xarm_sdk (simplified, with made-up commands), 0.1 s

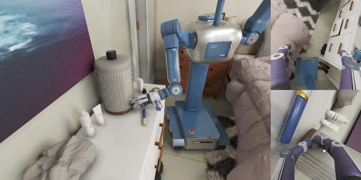R 547 -583 872, 14 -94 -31, 51 -20 84, 13, tips 0 -21 145, 12 2 144, -12 16 147. L 570 196 1120, 37 -32 -87, 2 -94 35, 126, tips 0 75 145, 12 -74 147, -12 -74 147. Camera 1166 -520 1368, -84 -7 -54, -4 100 -7
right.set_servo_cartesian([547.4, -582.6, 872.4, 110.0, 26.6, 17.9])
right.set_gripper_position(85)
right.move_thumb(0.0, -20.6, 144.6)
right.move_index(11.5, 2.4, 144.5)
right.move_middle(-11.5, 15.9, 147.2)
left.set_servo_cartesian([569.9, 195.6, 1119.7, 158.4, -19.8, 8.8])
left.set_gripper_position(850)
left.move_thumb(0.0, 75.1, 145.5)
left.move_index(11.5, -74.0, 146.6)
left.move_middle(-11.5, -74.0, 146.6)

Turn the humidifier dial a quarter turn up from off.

right.set_servo_cartesian([545.6, -584.2, 872.3, 108.1, 25.4, 17.0])
right.set_gripper_position(0)
right.move_thumb(0.0, -14.1, 143.1)
right.move_index(11.5, -0.1, 143.5)
right.move_middle(-11.5, 3.4, 142.2)
left.set_servo_cartesian([569.3, 194.8, 1120.1, 158.4, -19.8, 8.7])
